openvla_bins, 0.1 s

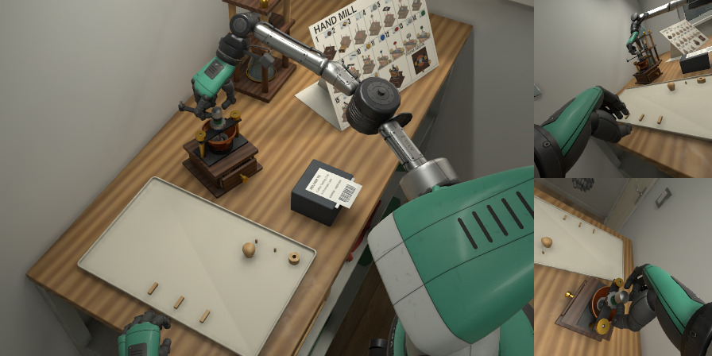R -119 -151 1352, 1 62 78, -78 49 -39, 19, tips 17 23 106, 17 70 108, 6 44 74, -10 40 66, -21 39 59. L -194 298 1092, 14 11 98, 21 97 -13, 16, tips 15 -32 124, 21 -62 125, 4 -62 125, -13 -63 122, -28 -65 109. Base. Camera 2004, -1 -63 -78

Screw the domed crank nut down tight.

128 128 128 128 128 128 31 128 128 128 128 128 128 128 128 128 128 128 128 128 128 128 128 128 128 128 128 128 42 128 128 128 128 128 128 128 128 128 128 128 128 128 128 128 128 128 128
